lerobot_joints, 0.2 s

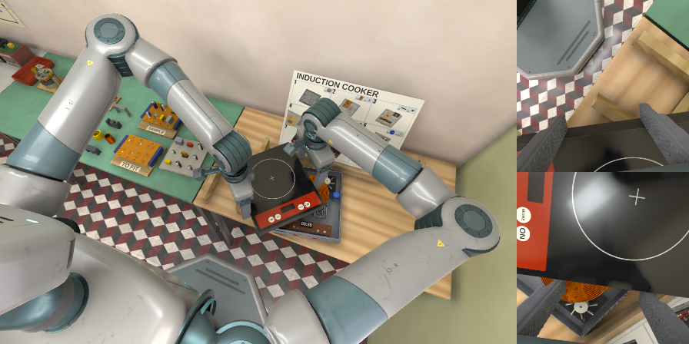R joints 86 43 -87 111 -94 92 -69, 571 -212 97, 2 -2 -100, 69 73 0, 100. L joints 105 5 -107 121 97 -70 68, 398 -50 95, -2 2 -100, 69 73 0, 100. Torso joints 533. Base. Camera 146 -251 828, 43 22 -87, 40 -92 -3
{"right_j1.pos": 86.3, "right_j2.pos": 42.7, "right_j3.pos": -86.6, "right_j4.pos": 110.9, "right_j5.pos": -93.8, "right_j6.pos": 92.4, "right_j7.pos": -68.6, "right_grip.pos": 78, "left_j1.pos": 105.4, "left_j2.pos": 5.5, "left_j3.pos": -107.3, "left_j4.pos": 120.7, "left_j5.pos": 97.4, "left_j6.pos": -69.7, "left_j7.pos": 67.8, "left_grip.pos": 78, "t1.pos": 533.5, "forward.pos": 0.0, "left.pos": 0.0, "turn_left.pos": 0.0}

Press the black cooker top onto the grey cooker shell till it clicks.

{"right_j1.pos": 85.7, "right_j2.pos": 49.4, "right_j3.pos": -85.7, "right_j4.pos": 113.6, "right_j5.pos": -92.0, "right_j6.pos": 92.1, "right_j7.pos": -61.0, "right_grip.pos": 78, "left_j1.pos": 104.9, "left_j2.pos": 3.0, "left_j3.pos": -106.4, "left_j4.pos": 113.7, "left_j5.pos": 97.5, "left_j6.pos": -70.1, "left_j7.pos": 52.4, "left_grip.pos": 78, "t1.pos": 532.9, "forward.pos": 0.0, "left.pos": 0.0, "turn_left.pos": 0.0}
